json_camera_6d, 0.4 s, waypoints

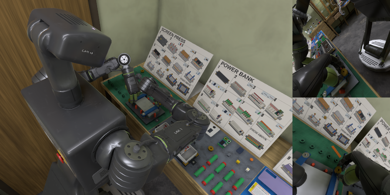R 78 32 1082, -1 70 72, 84 -39 38, 13, tips 12 31 124, 24 62 126, 6 56 122, -10 43 56, -22 42 51. L -81 10 1100, 0 70 72, -44 -65 62, 6, tips 6 -38 122, 24 -64 126, 6 -55 124, -10 -42 56, -22 -41 51. Base. Camera 862, 1 -70 -72
{"right": {"position": [0.078, 0.032, 1.082], "rotation": [-0.544, -0.605, 0.582, 0.839, -0.386, 0.383], "gripper": 0.013, "thumb": [0.012, 0.031, 0.124], "index": [0.024, 0.062, 0.126], "middle": [0.006, 0.056, 0.122], "ring": [-0.010, 0.043, 0.056], "little": [-0.022, 0.042, 0.051]}, "left": {"position": [-0.081, 0.010, 1.100], "rotation": [-0.899, 0.312, -0.308, -0.438, -0.646, 0.625], "gripper": 0.006, "thumb": [0.006, -0.038, 0.122], "index": [0.024, -0.064, 0.126], "middle": [0.006, -0.055, 0.124], "ring": [-0.010, -0.042, 0.056], "little": [-0.022, -0.041, 0.051]}, "base": [0.000, 0.000, 0.000]}

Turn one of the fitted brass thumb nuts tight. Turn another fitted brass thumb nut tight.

{"right": {"position": [0.074, 0.029, 1.083], "rotation": [-0.551, -0.605, 0.575, 0.835, -0.389, 0.390], "gripper": 0.000, "thumb": [0.015, 0.035, 0.123], "index": [0.024, 0.059, 0.124], "middle": [0.006, 0.055, 0.122], "ring": [-0.010, 0.043, 0.055], "little": [-0.021, 0.041, 0.051]}, "left": {"position": [-0.086, 0.012, 1.099], "rotation": [-0.903, 0.305, -0.303, -0.430, -0.651, 0.625], "gripper": 0.008, "thumb": [0.008, -0.037, 0.122], "index": [0.024, -0.062, 0.126], "middle": [0.006, -0.057, 0.124], "ring": [-0.010, -0.042, 0.057], "little": [-0.022, -0.040, 0.052]}, "base": [0.000, 0.000, 0.001]}
